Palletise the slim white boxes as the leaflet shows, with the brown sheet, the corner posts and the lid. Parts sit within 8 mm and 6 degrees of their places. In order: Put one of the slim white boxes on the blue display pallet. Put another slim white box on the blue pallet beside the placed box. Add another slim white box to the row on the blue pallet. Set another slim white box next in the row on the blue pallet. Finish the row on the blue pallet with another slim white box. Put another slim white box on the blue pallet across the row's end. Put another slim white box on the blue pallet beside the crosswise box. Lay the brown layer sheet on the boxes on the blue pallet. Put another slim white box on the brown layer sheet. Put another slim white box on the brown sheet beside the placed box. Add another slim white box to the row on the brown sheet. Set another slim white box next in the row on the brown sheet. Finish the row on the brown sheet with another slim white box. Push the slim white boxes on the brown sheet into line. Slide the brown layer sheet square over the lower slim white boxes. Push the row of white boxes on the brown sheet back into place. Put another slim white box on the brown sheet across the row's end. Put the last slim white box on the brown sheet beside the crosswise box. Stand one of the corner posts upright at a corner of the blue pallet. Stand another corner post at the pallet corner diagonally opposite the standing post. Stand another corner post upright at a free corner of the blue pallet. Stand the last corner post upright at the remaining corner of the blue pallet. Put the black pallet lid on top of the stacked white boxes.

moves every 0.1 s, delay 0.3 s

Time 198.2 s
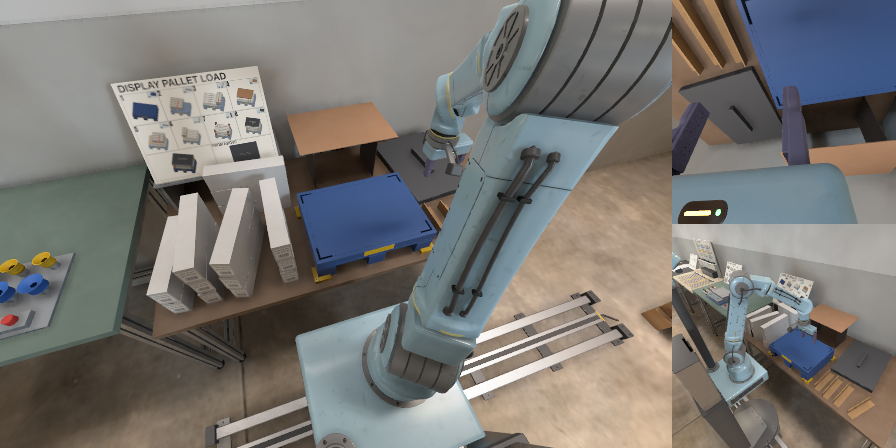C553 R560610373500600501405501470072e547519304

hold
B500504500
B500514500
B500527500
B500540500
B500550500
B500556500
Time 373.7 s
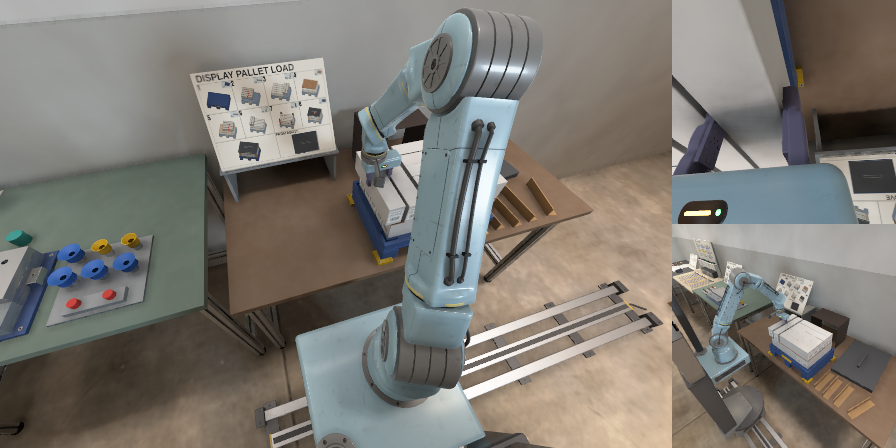C553 R528634389503600501405503470049e542531329

R496502498
hold
hold
hold
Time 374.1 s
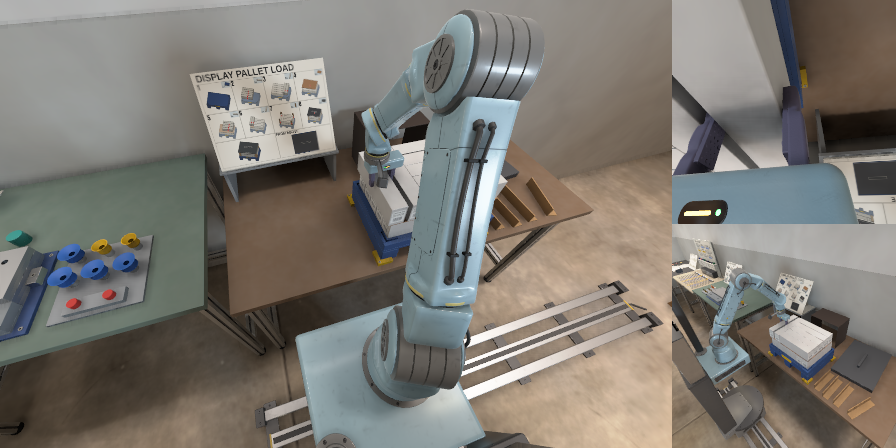C553 R529635390503600502405503470049e542531330

hold
R499500499500500500510
R498500499500500500505
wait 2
R500500500
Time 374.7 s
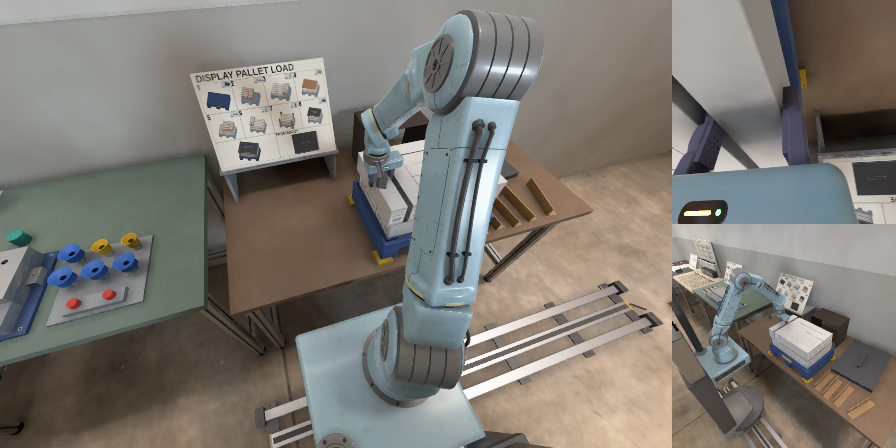C553 R529635389503600502405503470050e542531329

hold
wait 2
R500489500
R499479500
R495480499
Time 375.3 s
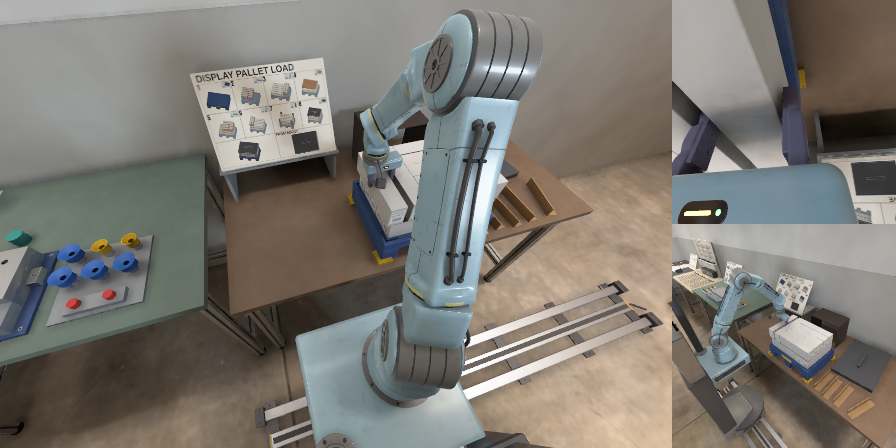C553 R528635389503600502405503470054e542531329

R489486497499500501500
R477492494
R467496491499500502500
R466500491
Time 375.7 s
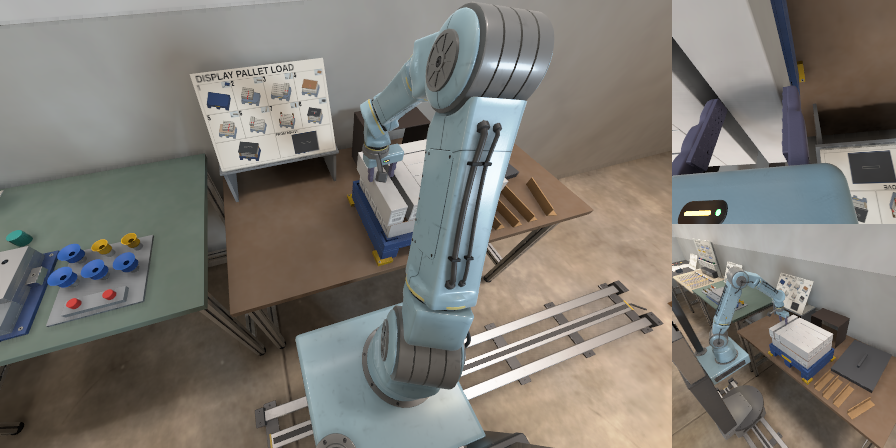C553 R528630389503600502405503470054e542529326

R474503493
R486512496500500501500
R496520499
R504518501
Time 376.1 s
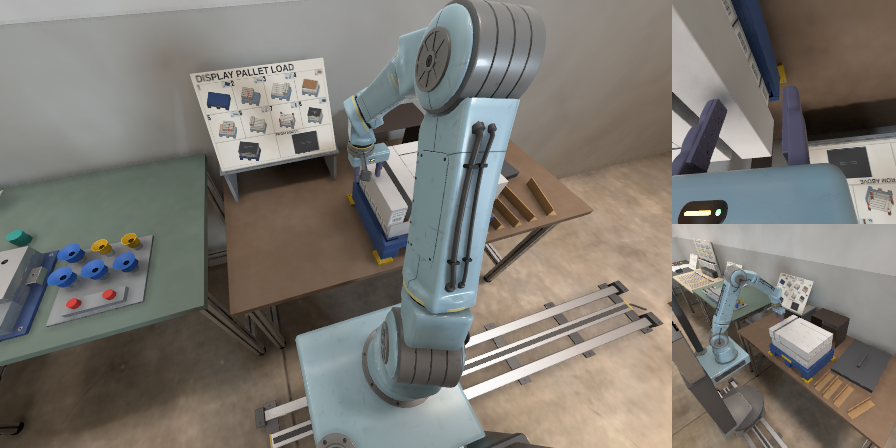C553 R516627386500600500405501470054e537528324

R508511502
R511505503
R512502504
hold
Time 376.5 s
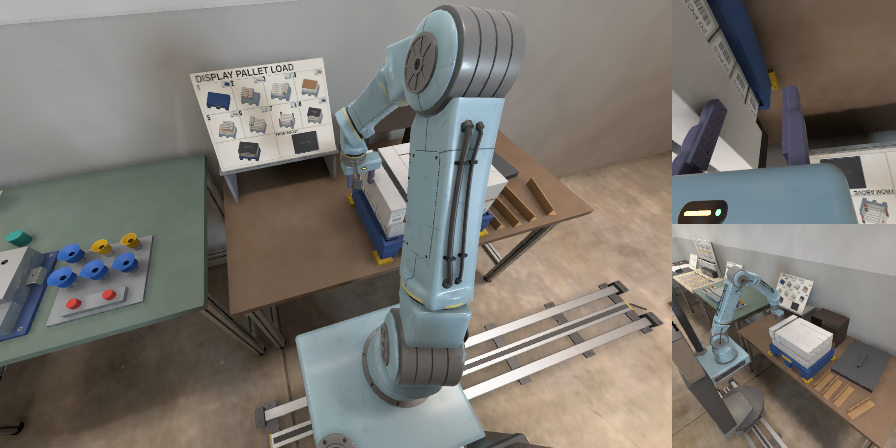C553 R512633385500600500405500470054e536530327

R503500501
R500500500
hold
R500499500
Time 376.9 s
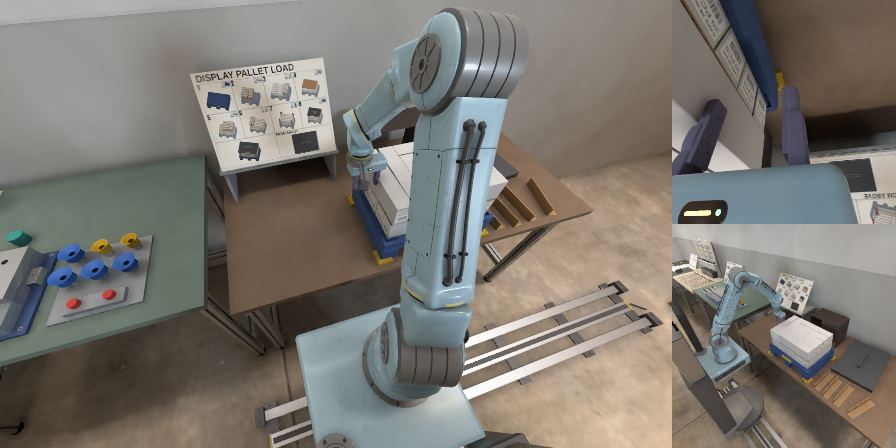C553 R516634386499600500405500470054e538530329

R498495499
R497488498
R501478498
R510470496501501501500
R526470491502501502500
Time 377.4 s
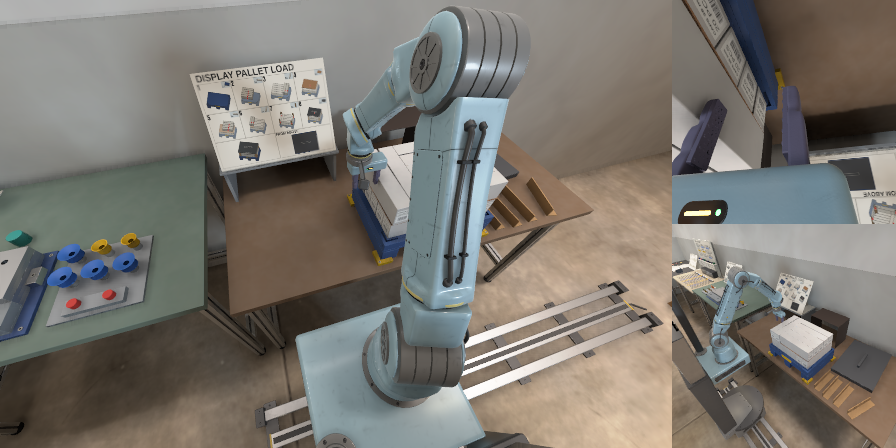C553 R516633386500600500405500470054e538530328

R541472486504501503464
R551476484505502504500
R555479483505503504500
R557483485506503503500
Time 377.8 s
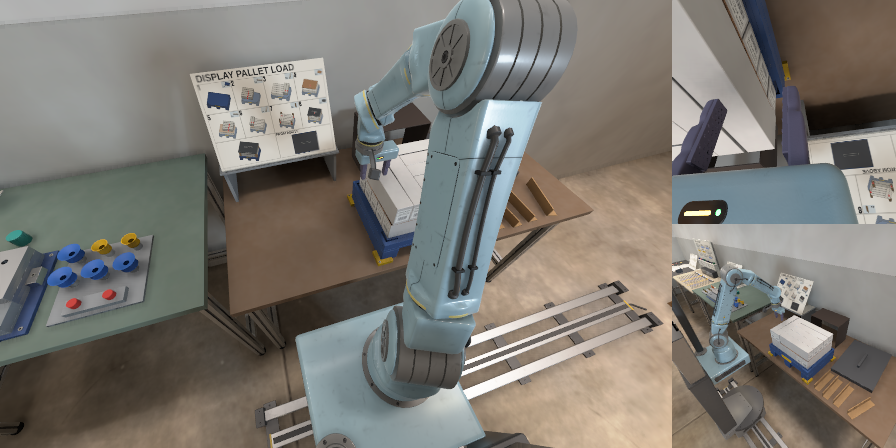C553 R524621383498600503404499471054e540525319

R558486486507504503500
R559491488507504504500
R560497490506503504500
R560503493506503503500
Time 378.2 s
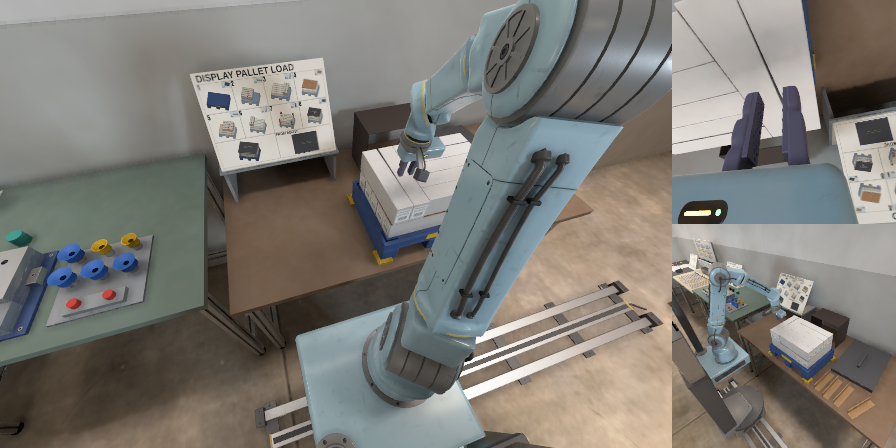C553 R548612376493599512403496474018e547519304

R560507495507503503500
R559513497508502504500e534508504
R558518499508501504500e541512506
R558523502508500504500
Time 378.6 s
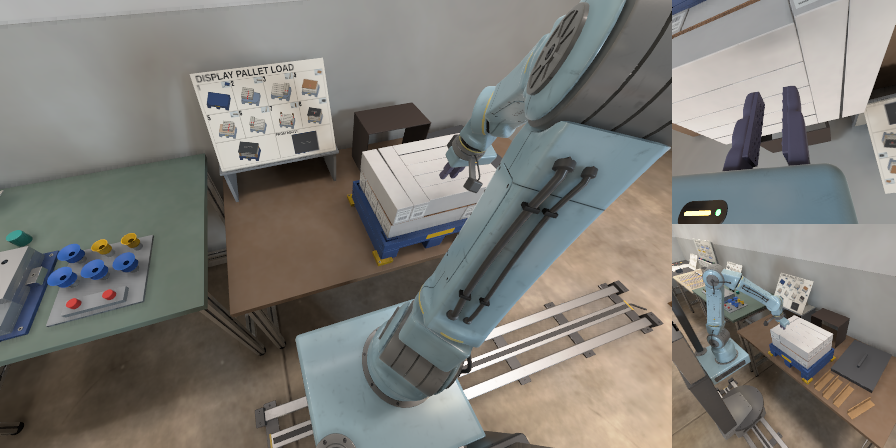C553 R571611373489597521403493479018e553518298

R555527505508500503500
R552532506508499502500
R550535507508499502500
R548538510508498501500
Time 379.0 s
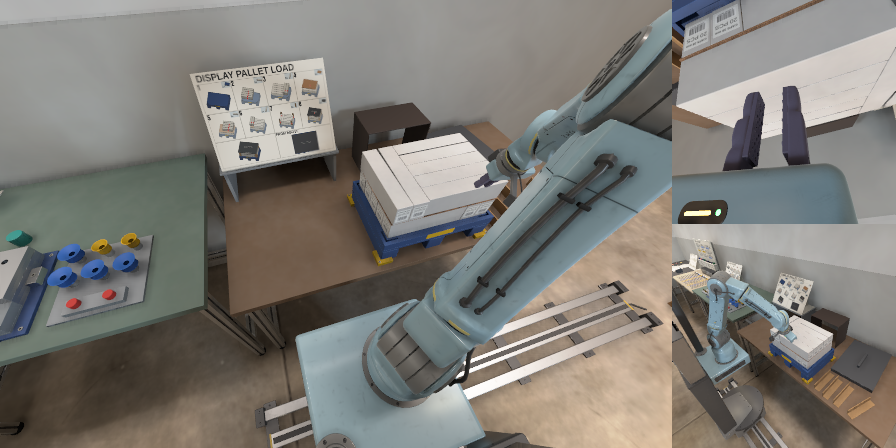C553 R599620373482593533403489479018e570523301

R545541511509498500500
R542543513509498499500
R541544514508499499500
R539546515508499498500
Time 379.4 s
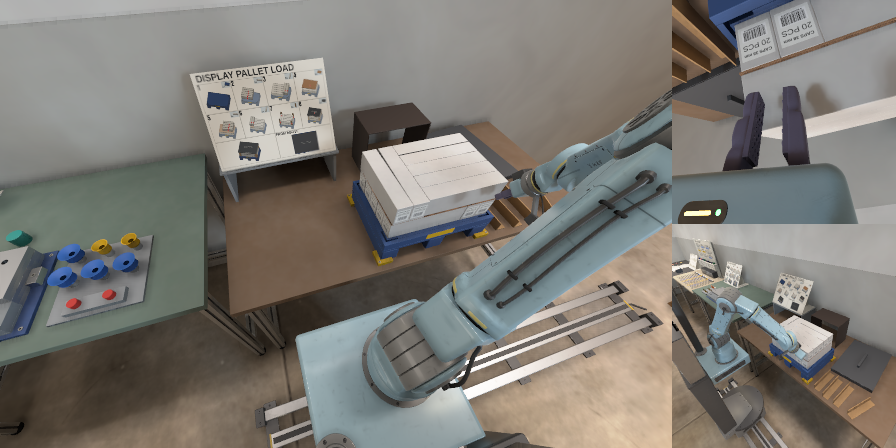C553 R621636377479588543404490475018e593536305

R536547515508498497500
R531546514507498496500
R525544512506499497500
R514536507504500498500
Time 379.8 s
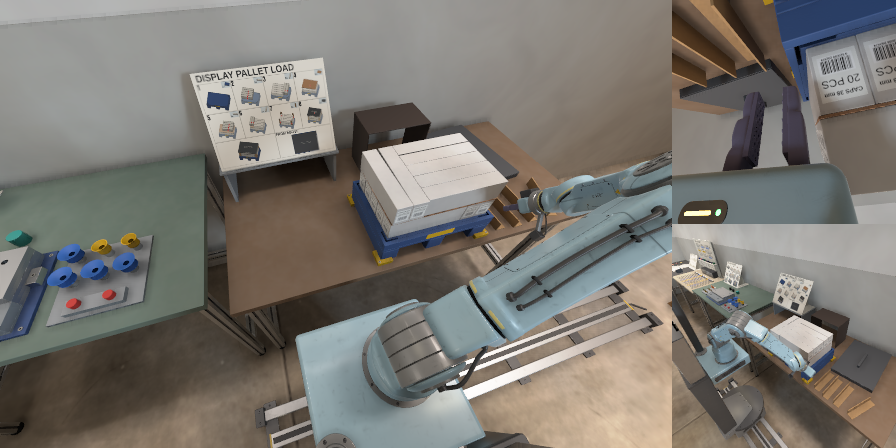C553 R639655383479582553404494472018e613556306

R505527503
R500514502
hold
hold
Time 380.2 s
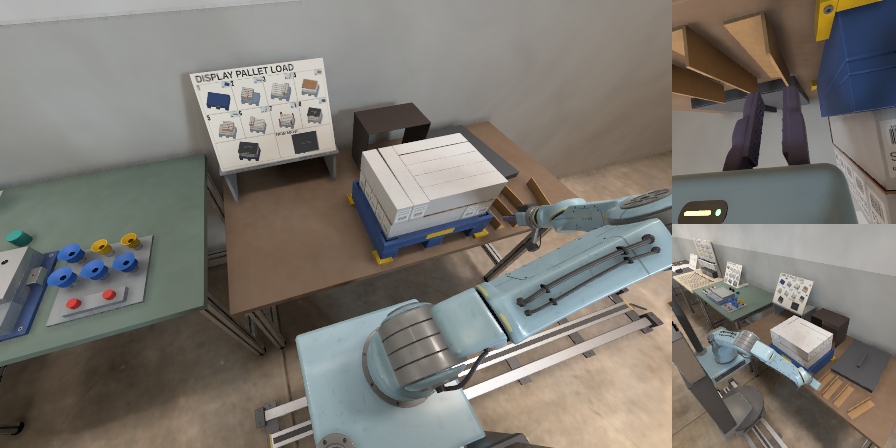C553 R648671386481579559405500470018e625576306

hold
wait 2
R499513503
R498526505
R499529504
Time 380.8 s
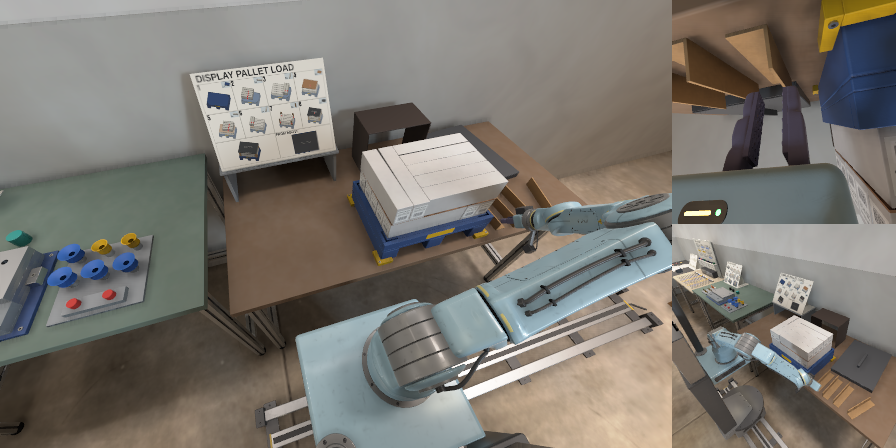C553 R648674387482579559405500470018e627579307

R500523502500500500494
R502514501
R503505501500500500485
R503500500
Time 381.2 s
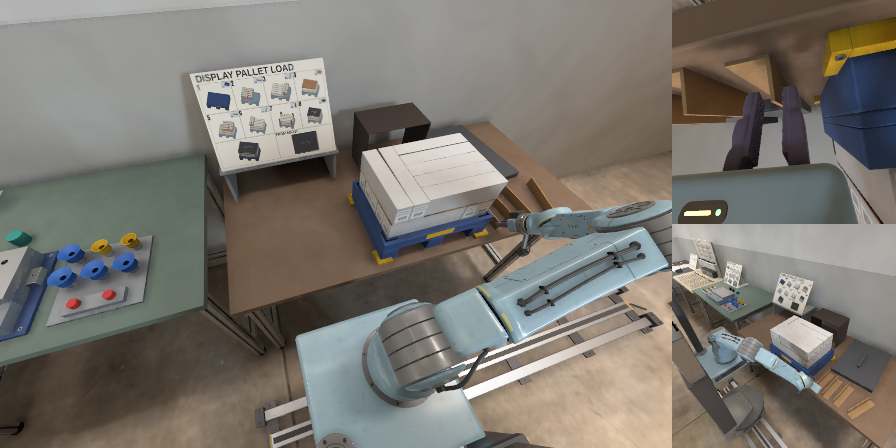C553 R648683388482579559405500470018e629586308

R502499501
R501500501
hold
hold
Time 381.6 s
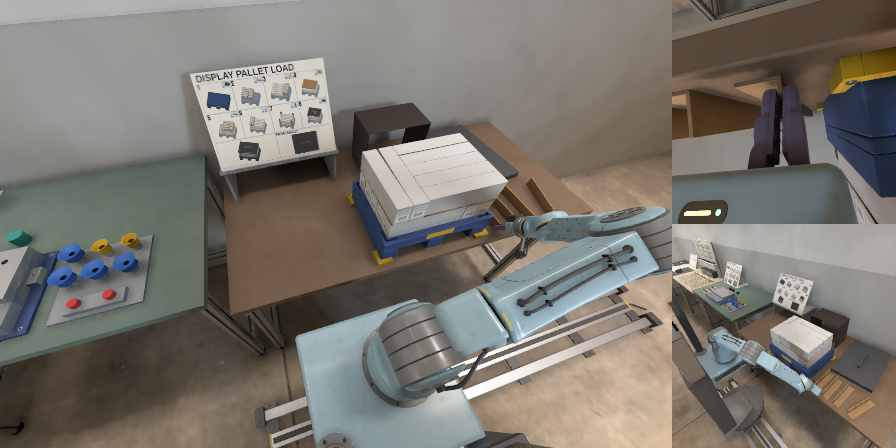C553 R649686389482579559405500470003e629589309

R500486500
R500471500
R499454500499498499500
R497445500498496499500
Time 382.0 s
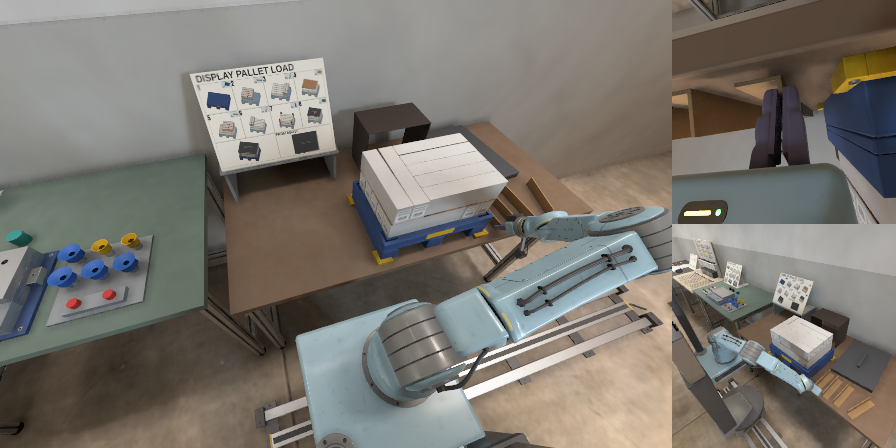C553 R649686389482579559405500470003e629589309

R495438500498495498500
R495437499497495498500
R494438499496495498500
R492437500496495498500
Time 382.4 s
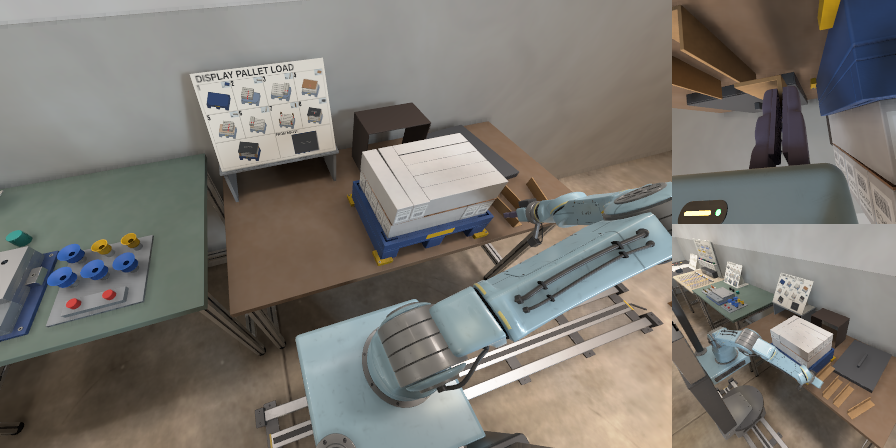C553 R648665389481580557406501467003e624575308

R490438499495496498500
R488438498494496498500
R485439497493496498500
R483440495492497497500
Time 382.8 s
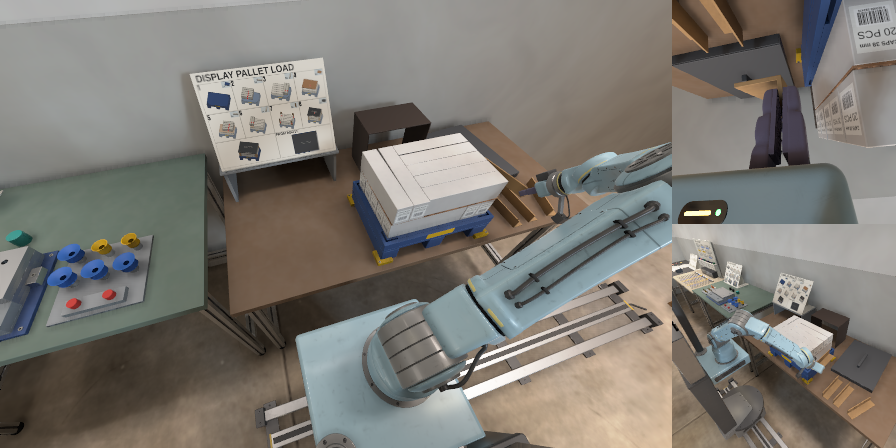C553 R645638388480584551408502460003e613556308

R479440494490499497500
R475442494489500497500
R471446492488501497500
R466449490487502497500
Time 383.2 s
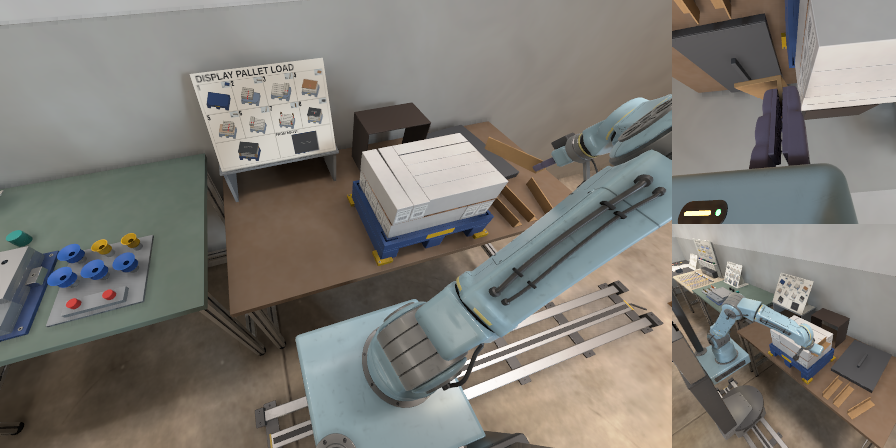C553 R638611386482590540410502456003e598542308

R460452488485503497500
R455456487483504497500
R450463485482505497500
R446470483481506497500
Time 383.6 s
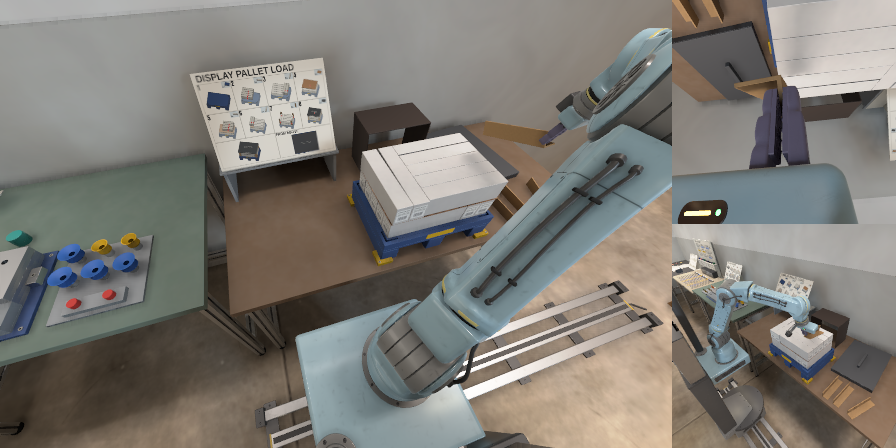C553 R627591382487596526409499458003e582531307

R443477482480506497500
R442484482479506496500
R441490481479505495500
R438495480479504494500
